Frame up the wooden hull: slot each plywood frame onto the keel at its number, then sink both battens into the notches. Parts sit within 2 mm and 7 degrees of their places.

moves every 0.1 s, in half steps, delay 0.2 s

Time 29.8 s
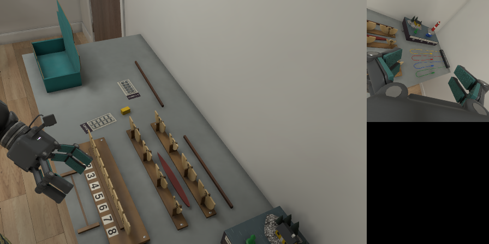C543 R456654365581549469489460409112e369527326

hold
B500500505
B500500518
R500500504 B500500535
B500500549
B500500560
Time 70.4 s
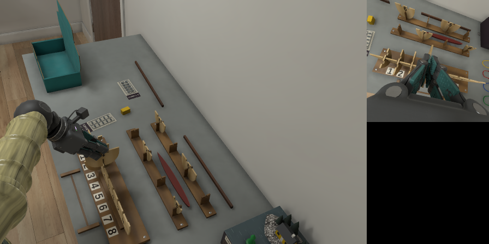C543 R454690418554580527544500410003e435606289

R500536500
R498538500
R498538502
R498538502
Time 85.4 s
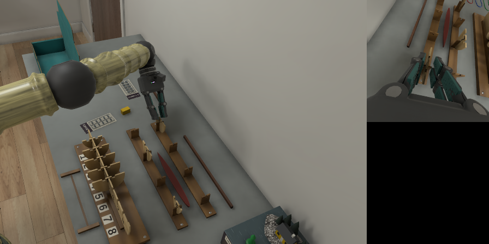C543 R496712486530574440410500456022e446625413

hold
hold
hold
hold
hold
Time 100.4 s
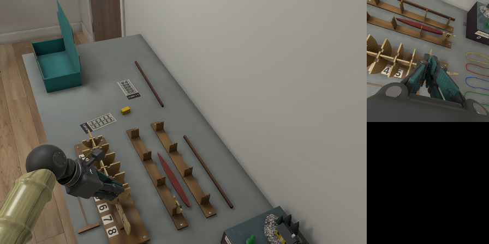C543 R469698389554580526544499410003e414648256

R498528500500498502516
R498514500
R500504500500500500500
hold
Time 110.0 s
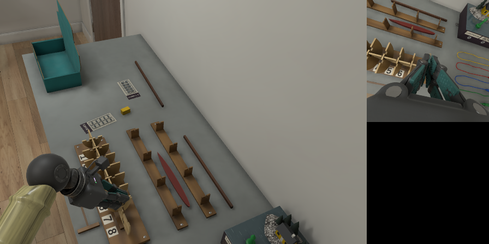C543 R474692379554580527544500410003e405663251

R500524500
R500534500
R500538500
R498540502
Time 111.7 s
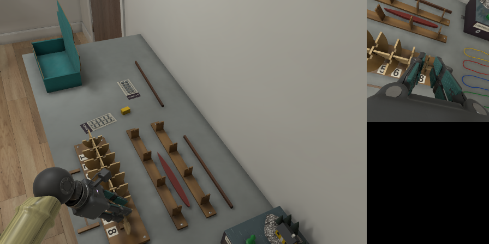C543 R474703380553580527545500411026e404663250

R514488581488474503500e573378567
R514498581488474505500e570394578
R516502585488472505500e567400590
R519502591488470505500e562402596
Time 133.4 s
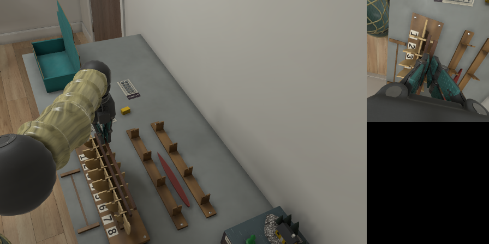C543 R452697440501600499590500544007e449599328

R465516489
R475520492
R485520495
R494512499
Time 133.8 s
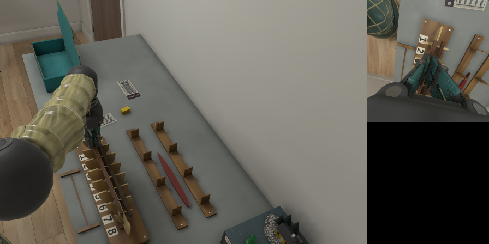C543 R444700438500600499590500544007e449599326

hold
hold
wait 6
R498506502498498500500
R498512504
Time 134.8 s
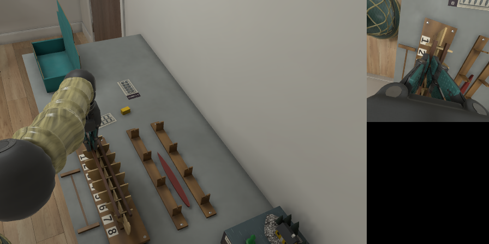C543 R443702437500600499590500544007e449600326

R500514504
R500512500502500500510
hold
R498502500500500500500
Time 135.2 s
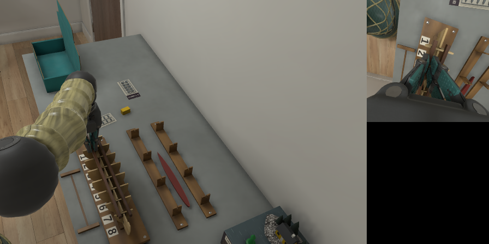C543 R443705438500600498589501545008e450600328

hold
hold
hold
R500482500
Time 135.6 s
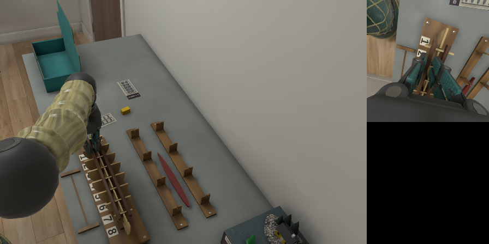C543 R443706438500600499589501545017e450601328

R500462500500500498540
R500440496505500491540
R501426490508500483540
R502436484512500475540
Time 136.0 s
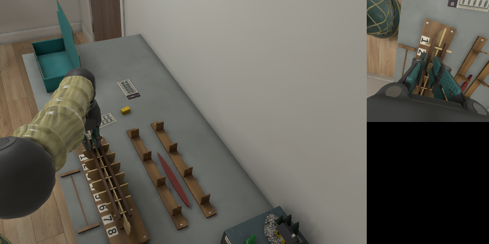C543 R443700438501600499589499545024e449599327

R502458482513500471540
R504470482515500468540
R504472482515500468500
R502472482515500470500
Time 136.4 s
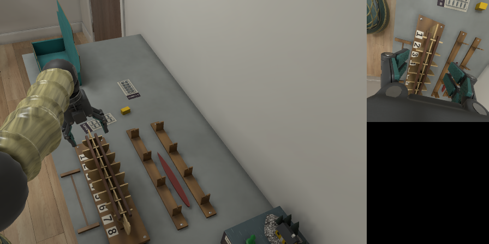C543 R444688434521597509587478544101e444594316

R502474482513500471500
R502476484513500473500
R501480488512500477500
R501486492507500485500
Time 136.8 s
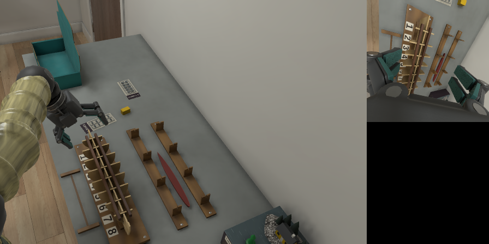C543 R445682430542588520579453540112e440594306

R502492496503500492500
hold
R500500500500500498500
R500500500
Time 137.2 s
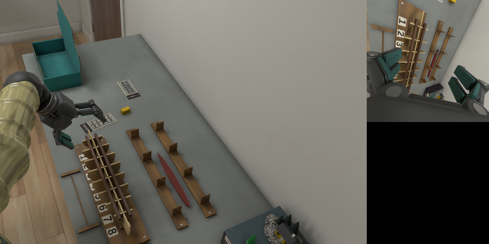C543 R445679428551583525574444537112e438595301

hold
hold
hold
hold
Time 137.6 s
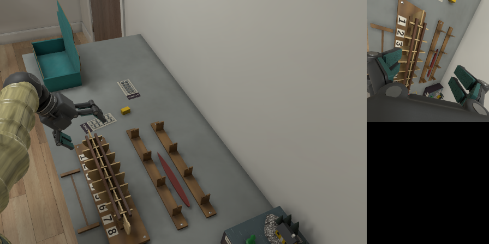C543 R445679428551582524573443537112e438595301

hold
hold
hold
hold
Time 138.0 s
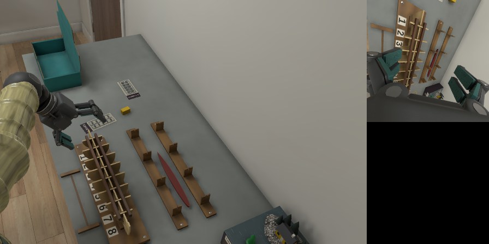C543 R445679428551582524573443537112e438595301

done
